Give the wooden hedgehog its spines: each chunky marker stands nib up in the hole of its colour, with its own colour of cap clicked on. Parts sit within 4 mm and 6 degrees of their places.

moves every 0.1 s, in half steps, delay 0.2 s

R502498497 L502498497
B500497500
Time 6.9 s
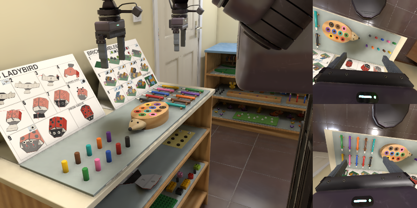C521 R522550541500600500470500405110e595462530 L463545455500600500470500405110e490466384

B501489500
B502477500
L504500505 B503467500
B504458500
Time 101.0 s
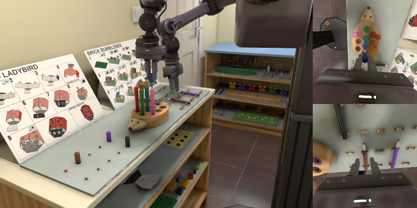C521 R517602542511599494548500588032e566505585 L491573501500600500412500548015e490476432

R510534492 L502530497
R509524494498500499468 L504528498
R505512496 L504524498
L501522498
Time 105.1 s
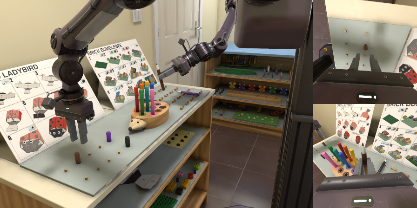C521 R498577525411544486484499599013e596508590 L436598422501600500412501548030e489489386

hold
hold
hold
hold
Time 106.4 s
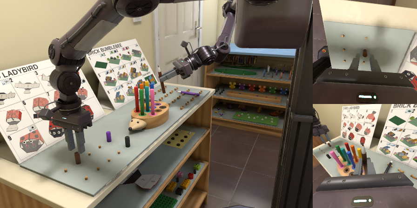C521 R499577515409538482481500598013e592513588 L435604421500600500412500548030e489493388

R491510404495490518500 L503520499502500501470
R481520438497494515500 L502510501
R476528475499496509500
R484526495
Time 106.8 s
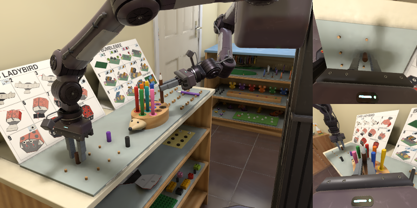C521 R497581493406524474473500596013e579533576 L435611420500600501412500548030e489497390

R497522501 L504498500
R502520501
R503518499 L503498499
R503510499
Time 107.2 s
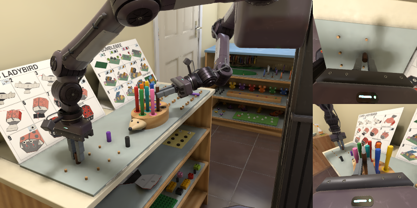C521 R495586492406522473472500596013e577536573 L435611421500600501412500548015e489497389

hold
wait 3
R503500502
hold
hold
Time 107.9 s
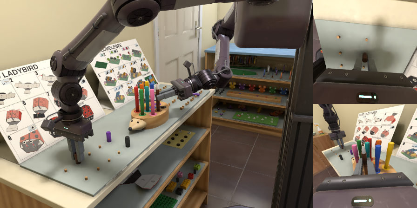C521 R495588492406522473472500596013e577536573 L435611421500600501412500548015e489497390

hold
R503516502 L503482499
R502530501 L503464499
R503528499 L503450502
R504520500500500500513 L505442503
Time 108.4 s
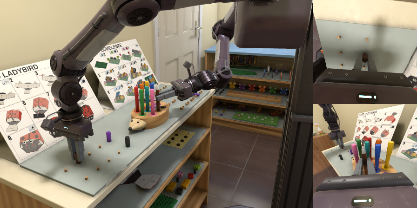C521 R495591492406522473472500596013e577538572 L435608420500600501412500548015e489495388

R502510501 L512440510
R502502501 L521444519
L528454530e501470498
L533466538498500499500e498478503
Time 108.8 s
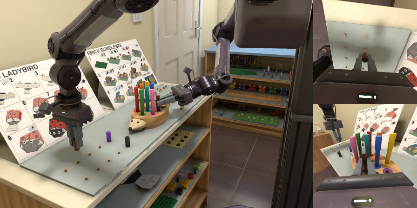C521 R495594492406522473472500596013e577539571 L437596422500600501412499548015e490488384

R506498502 L538472544e498490506
R512494503e497494505 L542478546e497490508
R529488507499504494500 L542480546
R542484515499506487500 L543478547
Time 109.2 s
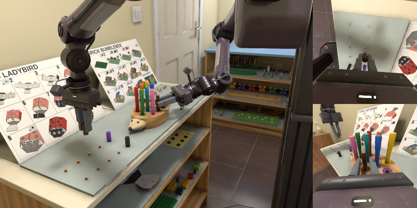C521 R496594492406522473472500596026e577538571 L444589431500600500412500548015e490484384

R543486525498510477500 L543480544
R529488536496514469506 L543480544
R506496542496514466500 L542480546
R488504545496514466500 L539482547
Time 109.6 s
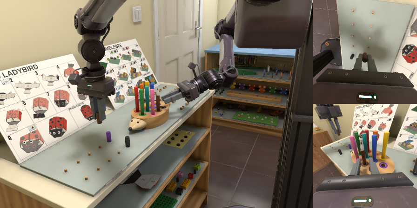C521 R503592496408532477477503597026e581535575 L452585440500600500412500548015e490483385

R478506545495516468500 L540480545
R476506544496516466500 L543480544
R479506544497514467500 L543480544e493490529
R479506544497514467500 L541480543e494486532
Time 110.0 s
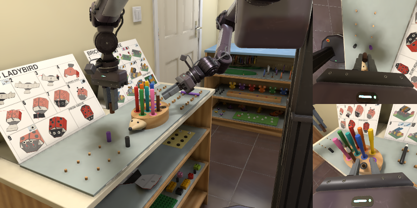C521 R500593507418556487492512599032e583523583 L462580452500600500412500548015e488482390

R479508544496514466500 L540480545e494492532
R481508545496514466500 L541482543
R482508543496514466500 L539482542
R480510542497514465500 L541482543e497474541
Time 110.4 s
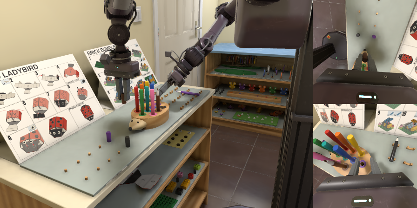C521 R495594517433574493507515599032e581516586 L470576462500600500412500548015e487479396

R481510545498516463500 L541482543e498472547
R481508545497516465500 L540484545e498488544
R482508543497514465500 L542488546
R480506542497514465500 L544490545e502488549
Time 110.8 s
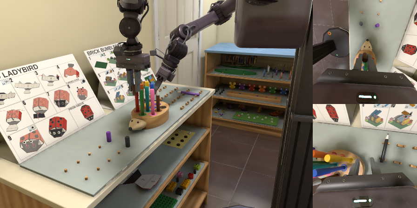C521 R489596527454589498522514596032e571516583 L479573472500600500412500548015e487475405

R479506544497516465500 L543492544e506480554
R482506543498516466500 L543494544e505488551
R480506542497514467500e427474465 L541496543
R478506541497514467500e422462459 L539500539
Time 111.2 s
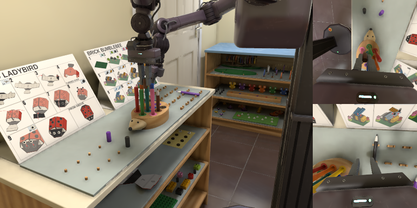C521 R484598537479598498537509593032e558515577 L488571483500600500412500548015e487472416

R481502537498512470500e429468454 L532502532
R486500529498510477500e440474456 L523502524
R492500516499506487500 L516500513
R500498504
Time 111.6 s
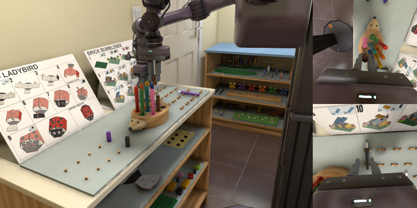C521 R479599546503600497547502588032e543508569 L495571491500600500412500548015e488473424

hold
L502498497
hold
hold
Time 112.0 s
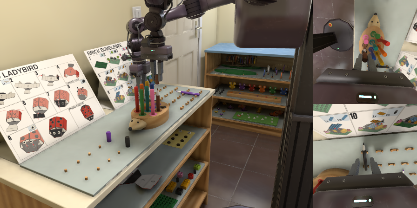C521 R478599548506600496548500587032e542508568 L497571493500600500412500548015e488473425

L500500496
R500498496 L499500494
hold
hold
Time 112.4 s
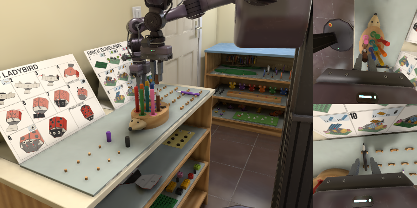C521 R478599548506600496548500588032e542508567 L496571492500600500412500548015e488473424

hold
R509520494495500492500e479502477 L502510497
R514542490492500483500e464506453 L502524497
R512546489492500483500e456510443 L500532496
R510540492493502486500e460512441 L499532497
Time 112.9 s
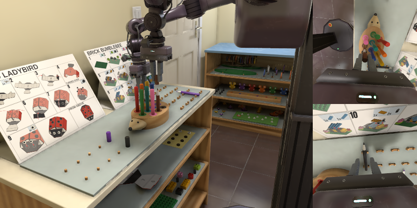C521 R479603547511599494548500587032e538508563 L497573492500600500412500548015e488475425

R510530495495502492500e475512458 L502530497
R510522495499500497468e487510475 L504526498
R509512497 L504524498
L503524499
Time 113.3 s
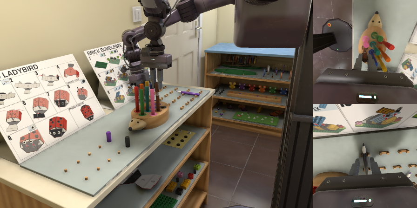C521 R481611546520597489549500587032e534510556 L496580492500600500412500548015e488479426

L501520498
L502526494
L500526493
hold
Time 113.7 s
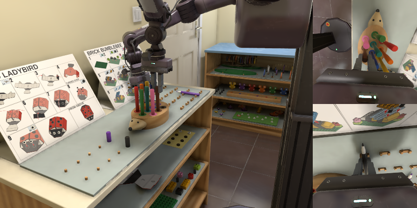C521 R482612545520598489549500587013e533510555 L497583492500600501412499548015e488481427

hold
hold
hold
R498478499500496507500 L502510494
R498458499502494516500e527462558 L502502494499500502511
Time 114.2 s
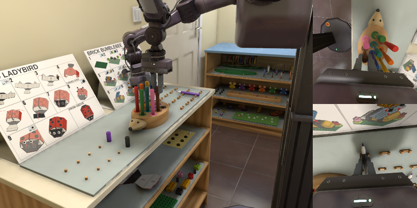C521 R482612545520597490549499587013e533511555 L497583492500600501412500548015e488481427

R503454499504490524500 L502500494
R508456495505486529500
R508458491504486534500
R508458488506486535500 L503498495
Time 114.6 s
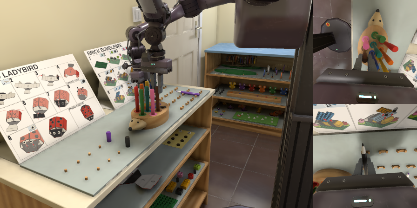C521 R481606546509599492544503590013e540504566 L496583492500600500412500548022e488480426

R509462487506486535500 L502494497
R509464482506486535500 L499484497
R512464482505484532500 L499460494
R515466481505484532500 L495444485500500500504
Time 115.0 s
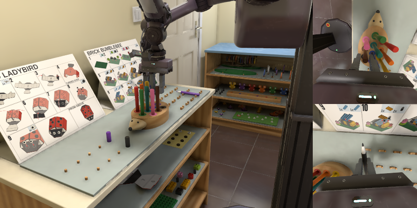C521 R483596544480598496531510594013e558499582 L497582492500600500412500548026e488480426

R517468478506486535500 L480456454
R519472474506486535500 L462478426e495478427
R520474473506484535500 L453498410e497486420
R520476473506484535500 L453512410e499500423
